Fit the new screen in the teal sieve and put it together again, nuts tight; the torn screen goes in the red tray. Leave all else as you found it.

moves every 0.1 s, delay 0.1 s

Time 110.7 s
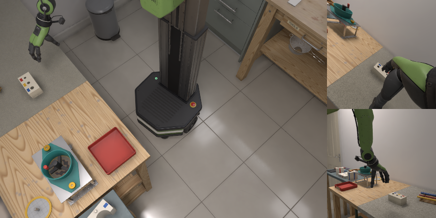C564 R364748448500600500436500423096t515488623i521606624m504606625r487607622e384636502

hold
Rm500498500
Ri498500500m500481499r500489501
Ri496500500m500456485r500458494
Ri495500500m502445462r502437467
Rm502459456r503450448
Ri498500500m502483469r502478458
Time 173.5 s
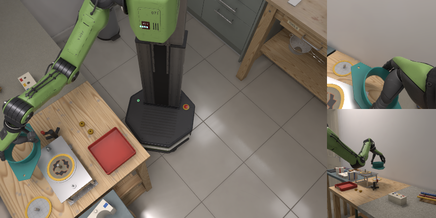C564 R362737326500600500413500451096t516483620i522609623m504606625r487604622e400721404

R454524518500514501500
R462531515500510501500
R474542511500505500500
R487550506500499500500
R496553503500495501500
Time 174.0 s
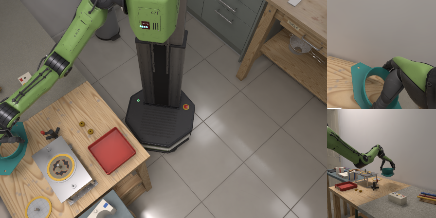C564 R341753334500600500404500470096t515483620i522609623m504606625r487604622e394719409

R501550501499493501500
R502545500499493500500
R502534500500494500500
R501522500500496500500
R501511500
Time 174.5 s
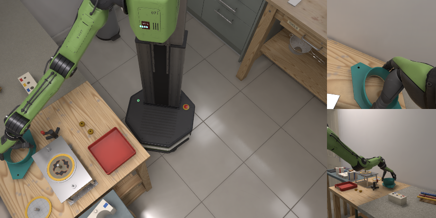C564 R340777335499600500408499461096t515483620i522609623m504606625r487604622e397723410

R501504500t498508502i498489504
Rt500504501i499495502m500497501r500499500
Rt501500500i500499500m500501500r500501500
Rt500498499i500501499m500502499r500502500
Rt500497498i500502498m500503498r500503500
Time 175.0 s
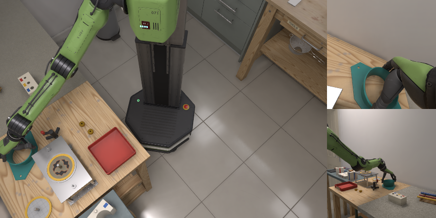C564 R340780334500600499408499460096t515481620i521610622m504607625r487605622e398723410

Rt499497498i500503497m500504497r500504499
Rt500494495i500511492m500511493r500513492
Rt501491494i500512490m500512492
Rt499494496i500509494r500510493
Rt500497498i500503498r500506496
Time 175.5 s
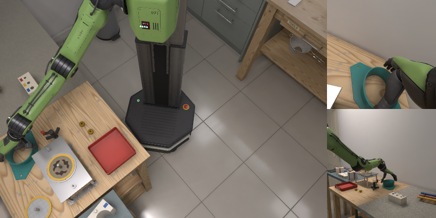C564 R340780335499600500408499460096t516472614i521621614m504619617r487618615e398724410

hold
R500496500
R500491500500501500500
R500486500500502500500
R500482500500503500500
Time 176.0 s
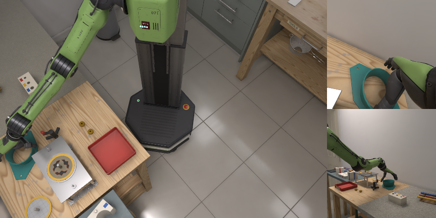C564 R340778335499600500408499461096t515472614i521622614m504622615r487623612e398724410

R500485500
R500492500500501500500
hold
hold
hold
Rt500501500i499498501m500498501
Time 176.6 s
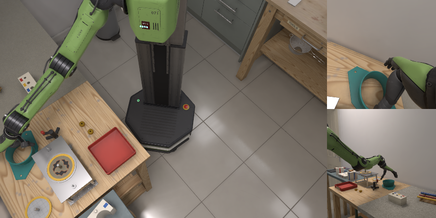C564 R340773335499600500407499463096t515472614i521622614m504622615r487623612e397723411

Rt500504503i498495504m500483504r500488504
Rt502508506i496489508m500443493r500452503
Rt501512507i495487508m501430470r502424477
Rt501512507i496488506m502446457r503437457
Rr503469455
Rt499504502r501493475
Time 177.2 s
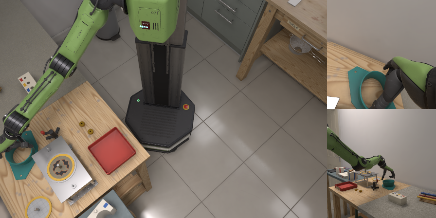C564 R340773335499600500407499463080t517484621i516608623m505549590r489548592e397723411

Rm501499495r500499493
Rt499503501i500499500r500499497
R502491499500501500500t499512502i500491502
R505477498500502500500t499512501i499488501
R513466495t500512500i500485501r500500499
